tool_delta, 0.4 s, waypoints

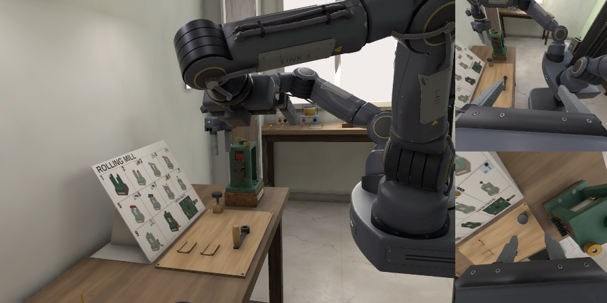R -31 236 1234, 0 100 0, 69 0 72, 52. L 56 70 656, 39 47 79, 90 -2 -43, 110. Base. Camera 459, -1 19 98, 100 5 0

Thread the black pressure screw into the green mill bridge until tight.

R504476546500500447500 L500500500 B500500500
